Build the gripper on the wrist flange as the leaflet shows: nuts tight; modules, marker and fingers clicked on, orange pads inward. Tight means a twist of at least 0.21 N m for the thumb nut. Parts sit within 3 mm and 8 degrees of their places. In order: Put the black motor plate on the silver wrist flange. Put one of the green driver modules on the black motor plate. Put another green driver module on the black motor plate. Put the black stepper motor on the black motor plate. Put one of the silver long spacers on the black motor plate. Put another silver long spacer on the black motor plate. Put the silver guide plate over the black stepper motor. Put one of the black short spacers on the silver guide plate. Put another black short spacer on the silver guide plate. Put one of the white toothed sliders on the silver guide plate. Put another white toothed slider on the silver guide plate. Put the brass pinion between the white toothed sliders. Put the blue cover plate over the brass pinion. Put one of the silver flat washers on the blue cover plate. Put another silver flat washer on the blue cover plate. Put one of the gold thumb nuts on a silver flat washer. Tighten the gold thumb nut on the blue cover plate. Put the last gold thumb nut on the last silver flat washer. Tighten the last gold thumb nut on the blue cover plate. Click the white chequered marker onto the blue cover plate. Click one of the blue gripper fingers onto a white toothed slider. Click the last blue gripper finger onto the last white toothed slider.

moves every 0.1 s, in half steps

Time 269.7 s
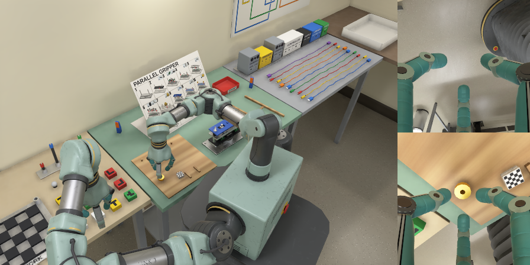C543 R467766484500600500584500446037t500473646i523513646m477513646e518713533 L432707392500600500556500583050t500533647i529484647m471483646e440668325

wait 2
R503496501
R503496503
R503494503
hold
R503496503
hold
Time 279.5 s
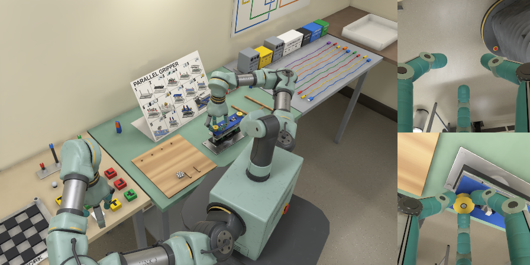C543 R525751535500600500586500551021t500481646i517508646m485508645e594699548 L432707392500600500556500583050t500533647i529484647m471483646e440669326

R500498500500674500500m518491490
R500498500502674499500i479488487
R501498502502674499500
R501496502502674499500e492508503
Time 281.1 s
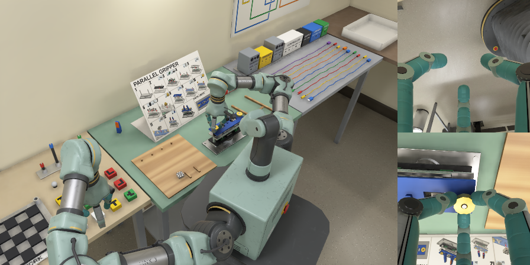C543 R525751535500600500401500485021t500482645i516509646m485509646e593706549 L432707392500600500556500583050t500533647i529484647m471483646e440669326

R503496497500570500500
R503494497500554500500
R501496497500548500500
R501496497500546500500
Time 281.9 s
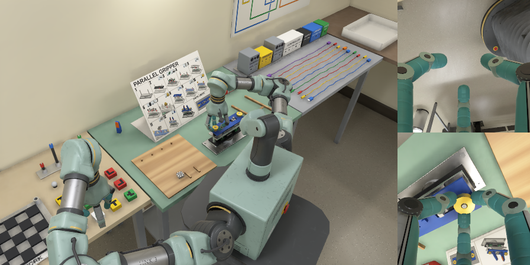C543 R525751535500600500408500539021t500482645i517509646m485509646e591711549 L432707393500600500556500583050t500533647i529484647m471483646e440669326

hold
hold
hold
hold
R501490497500486500500t501509496i486492493m512494494
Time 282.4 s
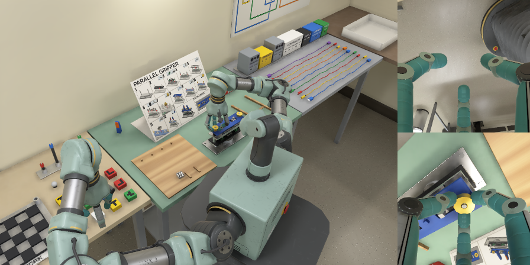C543 R525751535500600500409500541021t500482645i517509646m485509646e591712549 L432707393500600500556500583050t500533647i529484647m471483646e440669326

R501486497500468500500t500502499i497499499m502499499
R501480497500426500500t500499500i501500500m499501500
R501478497500386500500t500498500i502501500m498502500
R501482497500354500500t500496500i503501500m498502500
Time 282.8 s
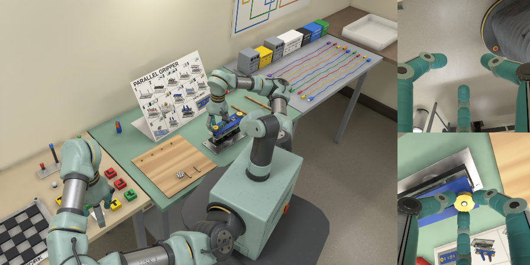C543 R525750535500600500401500515025t500480646i518511647m483510646e591710549 L432707393500600500556500583050t500533647i529484647m471483646e440669326

R501490497500338500500
R501496497500330500500t500498500i503501500m497502500
R502498499500328500500t500499501m497501500
R502498499500326500500t500499501m497501500
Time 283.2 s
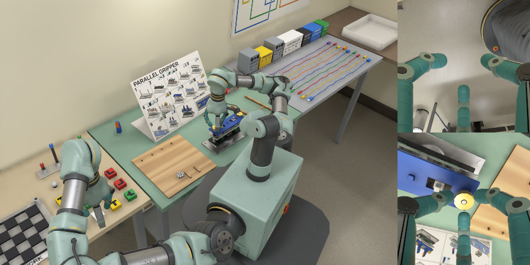C543 R525749535501600500423500436031t500477646i521512647m480512646e591707549 L432707392500600500556500583050t500533647i529484647m471483646e440669326

R502496499500328500500t500498501i501501500
R501496497500328500500
R501496497501328502500t500499500
R501498497501328502500
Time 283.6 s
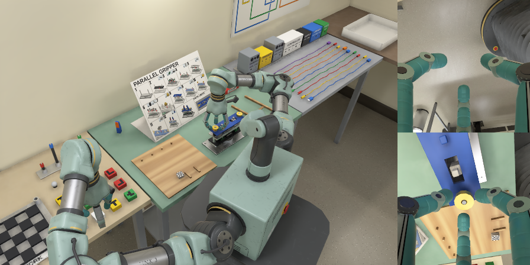C543 R525748535501600500501500400034t500475647i522513647m478512646e592705549 L432707392500600500556500583050t500533647i529484647m471483646e440669326

R501498497500326500500
R502498499500326500500
R502498499500326500500
R502498499500328500500
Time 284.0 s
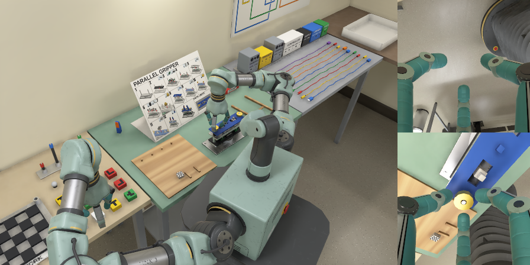C543 R525749535500600500578500437034t500475647i522513647m478512646e593703549 L432707392500600500556500583050t500533647i529484647m471483646e440669326

R502498499500328500500
R501496497500328500500
R501496497500328500500
R501496497500326500500
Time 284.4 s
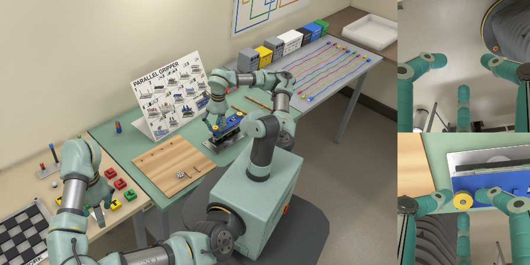C543 R525748535500600500598500520034t500475647i522513647m478512646e593701549 L432707392500600500556500583050t500533647i529484647m471483646e440669326

R502498499500326500500e504482499
R502498499500326500500
R502498499498328501500
R501498497498328501500
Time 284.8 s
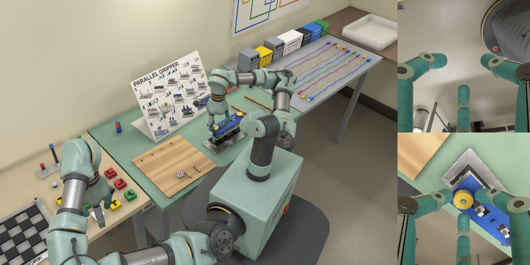C543 R525749535500600500546500589034t500475647i522513647m478512646e594699548 L432707392500600500556500583050t500533647i529484647m471483646e440669326

R501498497498328501500
R501498497500328500500
R502498499500334500500
R500498500501370502500
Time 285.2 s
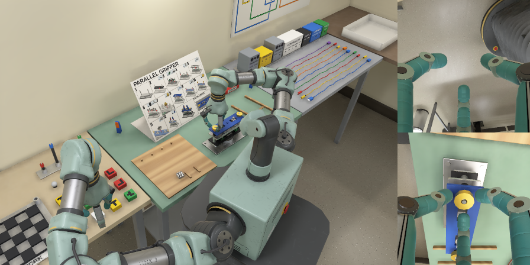C543 R525749535500600500461501592034t500475647i522513647m478512646e594697548 L432707392500600500556500583050t500533647i529484647m471483646e440669326

R502498499500412500500
R501498497500448500500
R501500497500468500500
R501500497500474500500
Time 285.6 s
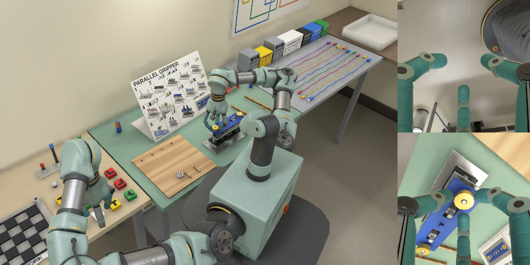C543 R525749535500600500428501570034t500475647i522513647m478512646e594697548 L432707392500600500556500583050t500533647i529484647m471483646e440669326

R502500499500478500500
R502500499500478500500
R502500499500480500500
R501500497500478500500
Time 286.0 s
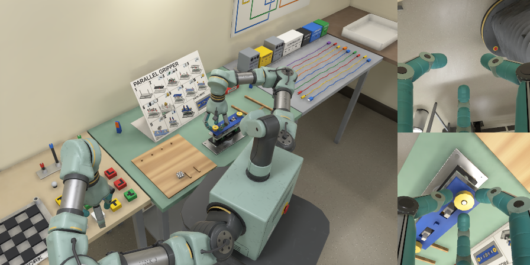C543 R525749535500600500421501561034t500475647i522513647m478512646e594697548 L432707392500600500556500583050t500533647i529484647m471483646e440669326

R501500497500478500500
R501500497500478500500
R499500498500478500500e497480499
R499500498500478500500e499464496
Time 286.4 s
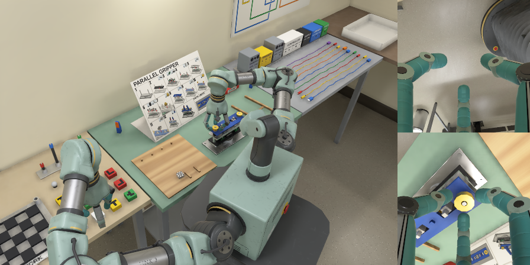C543 R525750535501600499414501551034t500475647i522513647m478512646e594696548 L432707392500600500556500583050t500533647i529484647m471483646e440669326

R499500496500478500500e497442492
R499500496500478500500e495420487
R502500499501482502500e498412482
R504498501501488502500
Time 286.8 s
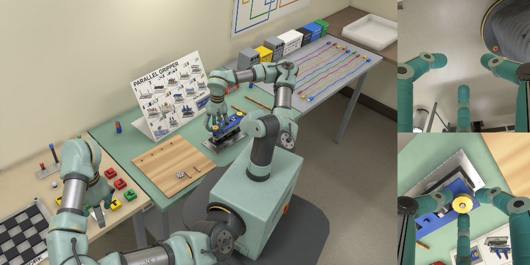C543 R525750535501600499409501541034t500475647i522513647m478512646e594687547 L432707392500600500556500583050t500533647i529484647m471483646e440669326

hold
R506498500500498500500
hold
hold
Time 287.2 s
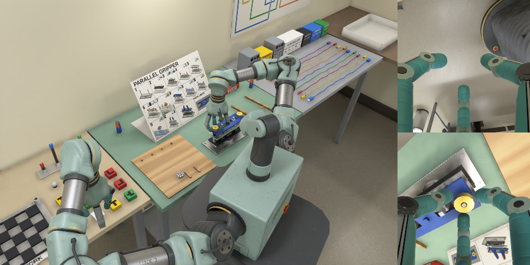C543 R525750535500600500408500539034t500475647i522513647m478512646e594682545 L432707392500600500556500583050t500533647i529484647m471483646e440669326

hold
R500498500500502500500t500505500i495497500m504498500
R502500499500504500500
R502504499500508500500t500505500m504498500
R501504497500512500500t500505500i495497500m504498500e493514505
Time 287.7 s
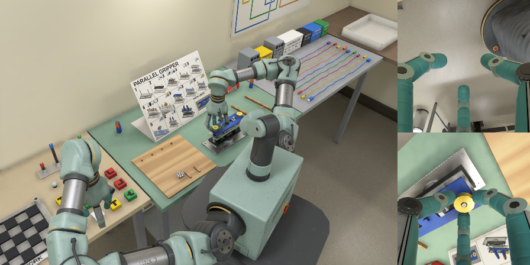C543 R525750535500600499408501540026t500479647i518510647m482511647e594682545 L432707392500600500556500583050t500533647i529484647m471483646e440669326

R501504497500520500500t500501500i499500500m504498500
R501502497500534500500t500501500i498499500m501500500e498526507
R502502499500574500500t500508496i491495495m508495496
R502500499500614500500t500515493i483490490m516491491
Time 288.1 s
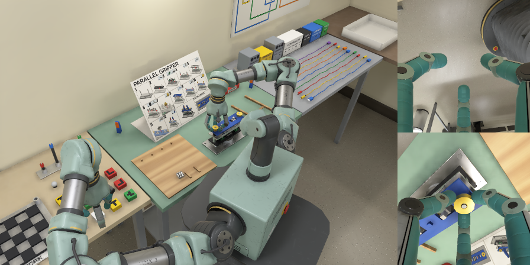C543 R525751535500600499416501554023t500480647i517509647m483510647e594685546 L432707392500600500556500583050t500533647i529484647m471483646e440669326

R502498499500648500500t500519490i477488486m521487487
R502498499500664500500t500518491i478489487
R502498499500670500500m519487488
R502496499500674500500i478491488m518486488
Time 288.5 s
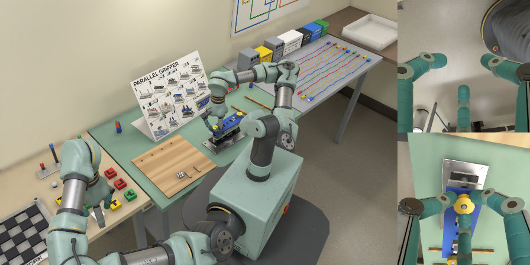C543 R525751535500600499477501597021t500482646i517507646m485510646e595688547 L432707392500600500556500583050t500533647i529484647m471483646e440669326

R502496499500674500500e499510503
R502496499500674500500
R502496499502674499500
R502496499502674499500i477492488m518486488
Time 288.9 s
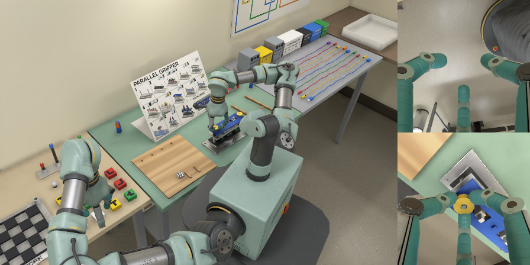C543 R525751535500600499552501585020t500482646i517507646m485510646e595690547 L432707392500600500556500583050t500533647i529484647m471483646e440669326

R502496499500676500500e496504501
R502496499500676500500
R502496499500674500500
R504496499500674500500
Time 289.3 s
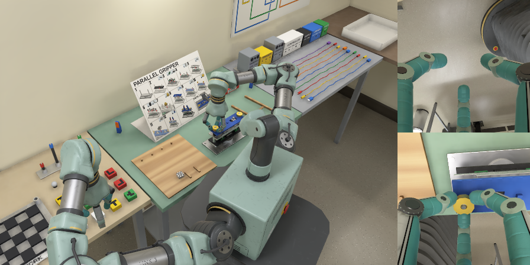C543 R525751535500600500600500502020t500482646i516508646m484510646e595691547 L432707392500600500556500583050t500533647i529484647m471483646e440669326

R504496499500674500500i478493488m519485488
R501496497500674500500
R501496497500674500500
R501496497500674500500e492506503
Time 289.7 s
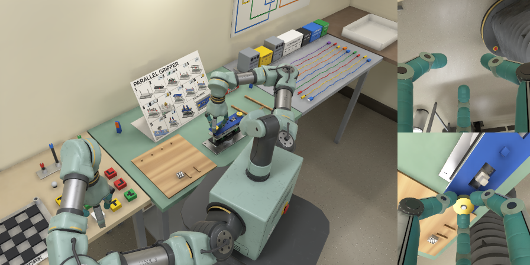C543 R525751535500600500564500423021t500482646i515509646m483509646e595694548 L432707393500600500556500583050t500533647i529484647m471483646e440669326

R501496497500674500500
R501496497500676500500
R501496497500676500500
R501496497500676500500
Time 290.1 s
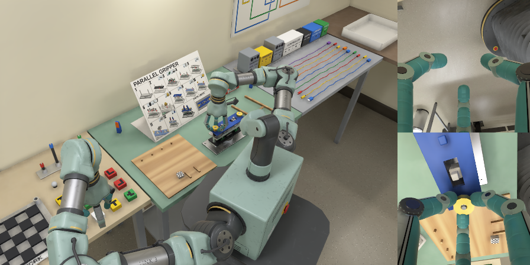C543 R525751535500600500480500402021t500482646i515510646m483508646e595695548 L432707393500600500556500583050t500533647i529484647m471483646e440669326

R499496498500674500500i480490488m521487486e492508503
R499496498500674500500
R500496500500674500500
R500496500500666500500
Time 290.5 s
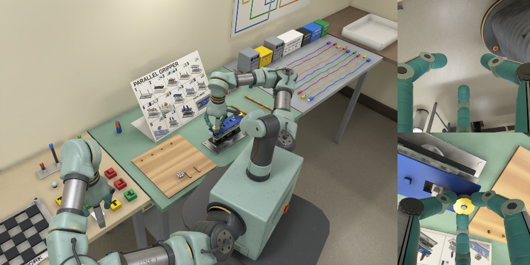C543 R525751535500600500411500454021t500482646i515510646m483508646e594697548 L432707392500600500556500583050t500533647i529484647m471483646e440669326

R500496500500624500500i480488488m521488487
R500496500500576500500
hold
hold
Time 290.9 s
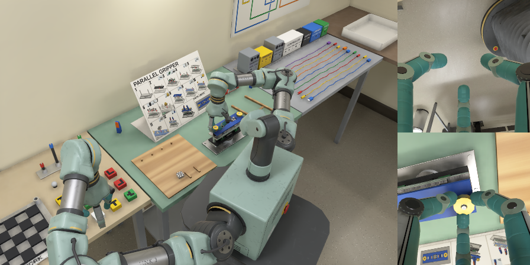C543 R525751535501600500400501505021t500482646i516509646m483508646e594698548 L432707392500600500556500583050t500533647i529484647m471483646e440669326

hold
hold
R502490499500486500500t500513494i484492491m516491491
R502486499500468500500t500504498i494497497m506497497
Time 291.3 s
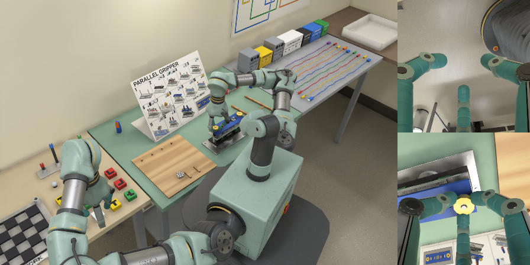C543 R525751535501600500400501507021t500482646i516509646m484509646e594698548 L432707392500600500556500583050t500533647i529484647m471483646e440669326

R502480499500426500500t500499500i501500500m499500500e497482499
R500478500501386502500t500498500i502500500m498501500e499478498
R501480497501354502500t500497500i502501500m497502500
R501488497500340500500t500496500i503501500m497503500
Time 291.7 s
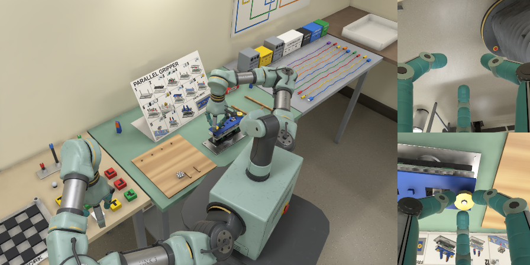C543 R525749535500600500408500461025t500479646i518510647m481509646e594696548 L432707392500600500556500583050t500533647i529484647m471483646e440669326

R501496497500334500500
R502498499500332500500t500497500i503502500m498502500
R502498499500330500500
R502498499500330500500e499484498
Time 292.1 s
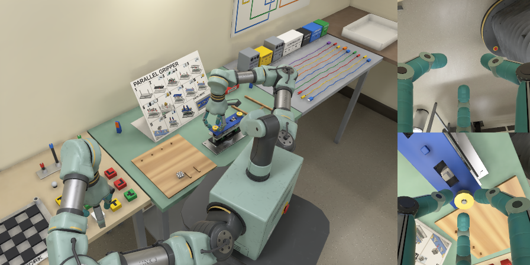C543 R525749535500600500468500405033t500475646i521512647m479512646e594694548 L432707392500600500556500583050t500533647i529484647m471483646e440669326

R501498497500330500500
R501498497500330500500
R501498497500330500500
R502498499501330502500
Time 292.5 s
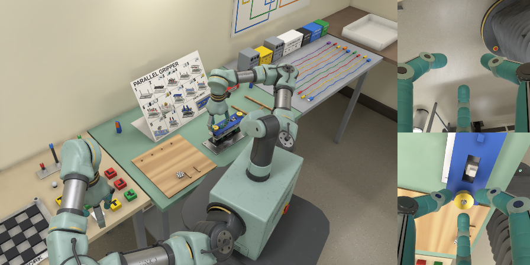C543 R525749535500600500552500415034t500475646i522513647m478512646e594692547 L432707392500600500556500583050t500533647i529484647m471483646e440669326

R502496499501330502500
R504496499501330502500e503486497
R503496497500330500500
R501498497500328500500
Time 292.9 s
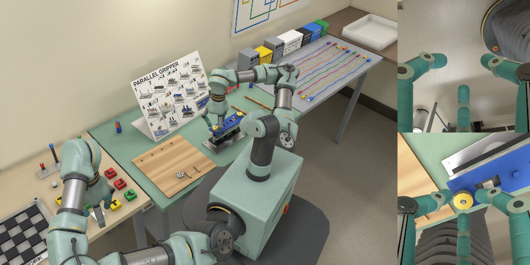C543 R525749535500600500599500485034t500475646i522513647m478512646e595691547 L432707392500600500556500583050t500533647i529484647m471483646e440669326

R501498497500330500500
R500498500500330500500
R502498499500330500500
R502496499500330500500e495482498
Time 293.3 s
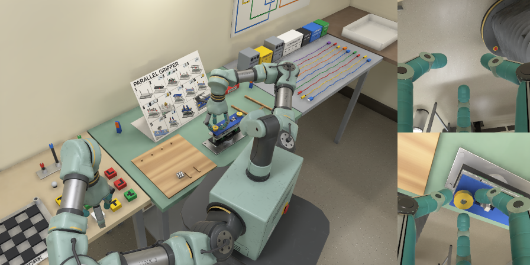C543 R525749535500600500575500566034t500475646i522513647m478512646e595690547 L432707392500600500556500583050t500533647i529484647m471483646e440669326

R501496497500330500500
R501498497500330500500
R501498497500330500500
R502500499500330500500
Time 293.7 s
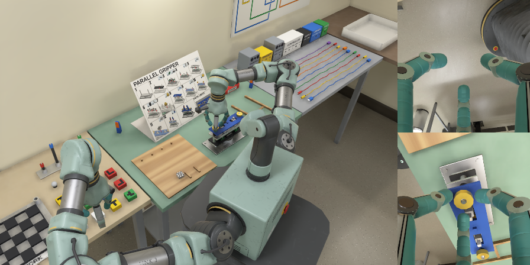C543 R525749535500600500498500600034t500475646i522513647m478512646e594687546 L432707392500600500556500583050t500533647i529484647m471483646e440669326

R502504499498330501500
R502508499498338501500e493488498
R502508499500378500500
R502504499500426500500
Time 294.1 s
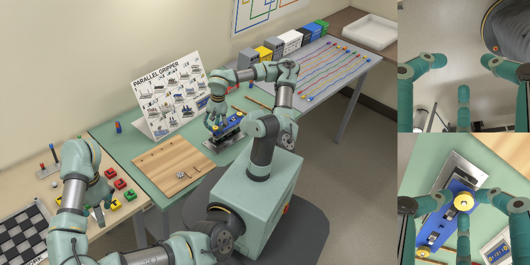C543 R525750535500600499425501566034t500475646i522513647m478512646e594686546 L432707392500600500556500583050t500533647i529484647m471483646e440669326

R501500497500466500500
hold
hold
hold
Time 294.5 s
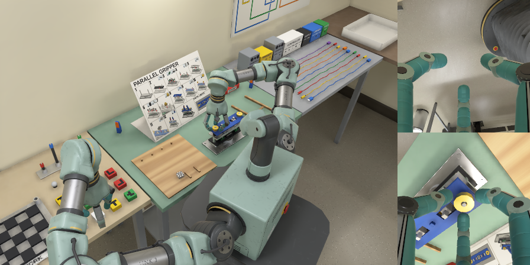C543 R525750535501600499416501554034t500475646i522513647m478512646e594686546 L432707392500600500556500583050t500533647i529484647m471483646e440669326

hold
R502500499500502500500t500504500i496497500m503499500
R502502499500504500500t500505500i495497500m504498500
R502506499500508500500
R502506499501514502500t500505500i495497499m504498500
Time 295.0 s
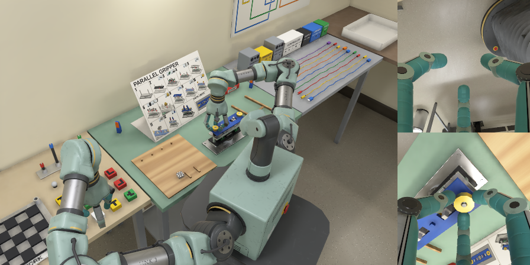C543 R525751535501600499417501555026t500479646i518510647m481511646e594686546 L432707392500600500556500583050t500533647i529484647m471483646e440669326

R501504497501522502500t500505500i499500499m504498500
R501502497500534500500t500501500i498499499m501500500
R502502499500570500500t500506497i490495496m508495496
R502500499500610500500t500512494i482490491m516490491
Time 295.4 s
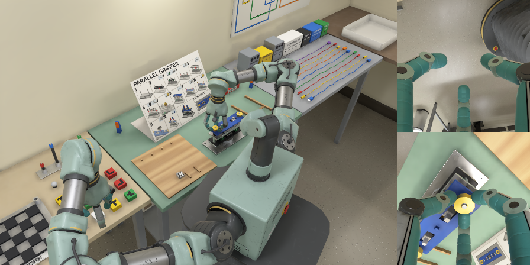C543 R525751535500600499426501568023t500481647i517510646m483511647e594687546 L432707392500600500556500583050t500533647i529484647m471483646e440669326

R502500499500642500500t500514492i480489489m518489489
R502498499500660500500t500515492i479489488m519489489
R502498499500666500500t500514493i481490490m516491491e499510503
R502498499500668500500t500515492i479489488m518490489
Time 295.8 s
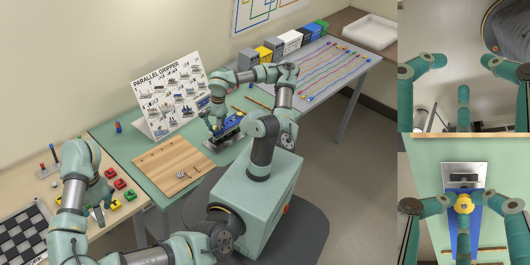C543 R525751535500600499492501600021t500482646i516509646m484509646e595689547 L432707392500600500556500583050t500533647i529484647m471483646e440669326

R500498500500670500500t500516492m519489488
R502498499500670500500
R502498499500670500500m519490489
R502498499500668500500e496504501
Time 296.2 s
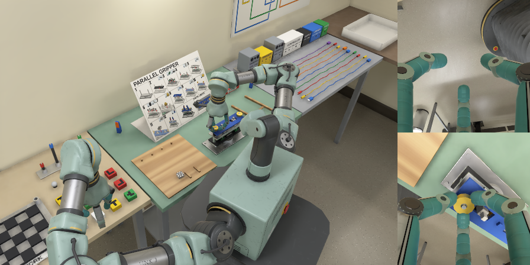C543 R525751535499600500571501570021t500482646i516509646m484508645e595691547 L432707392500600500556500583050t500533647i529484647m471483646e440669326

R502498499500668500500
R502498499500668500500
R502496499500670500500
R502498499500670500500
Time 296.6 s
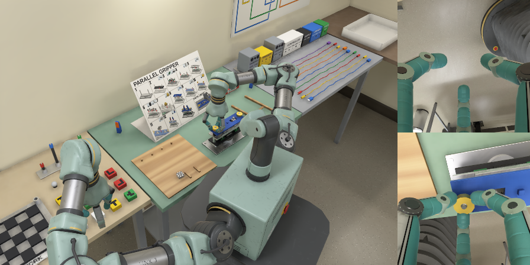C543 R525752535499600500600501492021t500482646i516509646m484509645e595692547 L432707392500600500556500583050t500533647i529484647m471483646e440669326

R502496499500670500500
R502498499500670500500
R502496499500670500500e492506503
R502496499500670500500
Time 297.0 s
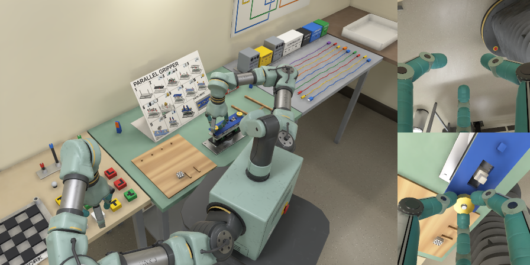C543 R525752535500600501558501419021t500482646i516509646m484509645e594694548 L432707392500600500556500583050t500533647i529484647m471483646e440669326

R502496499500668500500
R504496499500668500500
R504496499500668500500
R504496499500670500500e496506501
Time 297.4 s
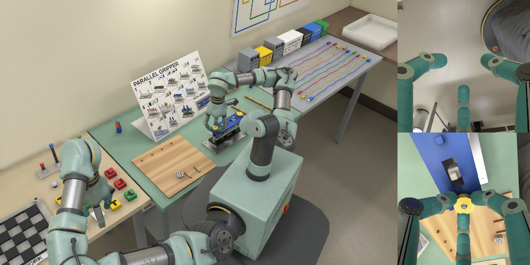C543 R525752535500600501487501401021t500482646i516509646m484509646e594695548 L432707392500600500556500583050t500533647i529484647m471483646e440669326

R502496499500670500500
R502496499500670500500
R501496497500670500500
R501496497500662500500
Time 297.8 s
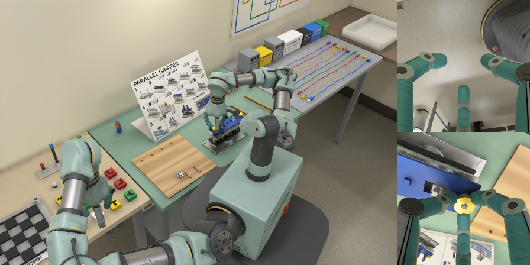C543 R525752535501600500410501455021t500482646i516509646m484509646e594697548 L432707392500600500556500583050t500533647i529484647m471483646e440669326

R501496497500620500500
R501496497500574500500
Rt500513494i482490490m517493491
Rt500510495i485491492m514494493
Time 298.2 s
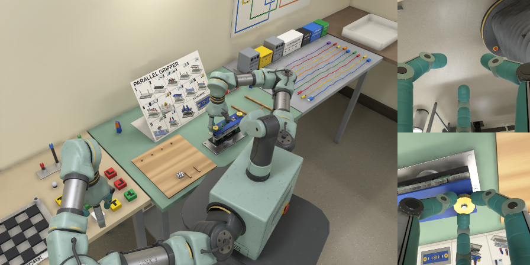C543 R525752535501600499400501506021t500482646i516509646m484509646e594698548 L432707393500600500556500583050t500533647i529484647m471483646e440669326

hold
hold
R501492497501486502500t500508496i488494494m511495495
R501486497501466502500t500503499i496498499m504498499
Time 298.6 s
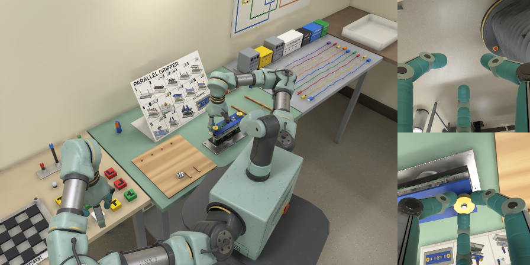C543 R525752535501600499400501507021t500481646i517509646m484509646e594698548 L432707393500600500556500583050t500533647i529484647m471483646e440669326

R501482497501426502500t500499500i501500500m499500500e499480498
R501480497500386500500t500498500i502501500m499501500e496480499
R501482497502356499500t500497500i503501499m498502499e496478499
R501490497502340499500t500497499i503501499m498502499e496484499
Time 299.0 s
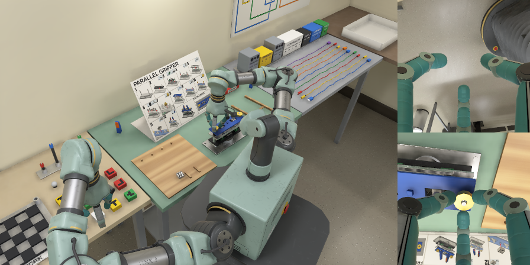C543 R525750535500600500404500471025t500480646i518511647m482510646e594696548 L432707393500600500556500583050t500533647i529484647m471483646e440669326

R502494499500334500500t500497500
R502498499500330500500t500497500i502501500m498502500
R502498499500330500500t500498501m498502501
R502498499500330500500i501501501
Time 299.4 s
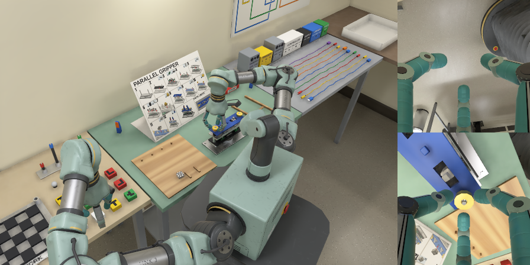C543 R525749535500600500469500405032t500476646i521512646m480512646e594694548 L432707392500600500556500583050t500533647i529484647m471483646e440669326

R501498497500330500500
R501496497500330500500t500499500e497486499
R501496497500330500500
R502496499500330500500
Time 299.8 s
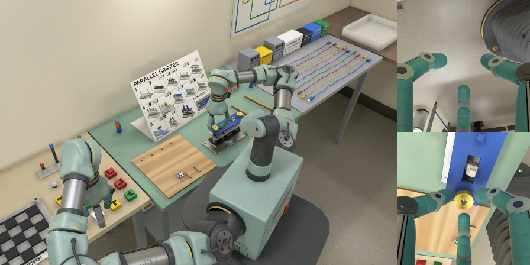C543 R525749535500600500552500415034t500475646i522512647m479513646e594693548 L432707392500600500556500583050t500533647i529484647m471483646e440669326

R502498499501330502500
R502498499501330502500e501486497
R502498499501330502500
R502498499500330500500
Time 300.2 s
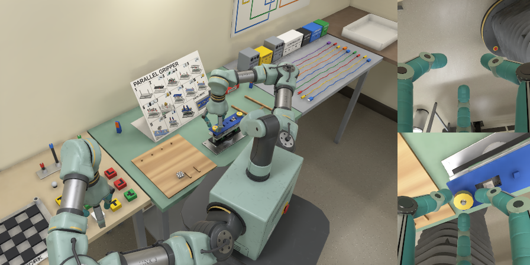C543 R525749535500600500599500485034t500474646i522512647m479513646e595691547 L432707392500600500556500583050t500533647i529484647m471483646e440669326

R501498497500330500500
R501498497500330500500
R501496497500330500500
R502496499500330500500e495484498
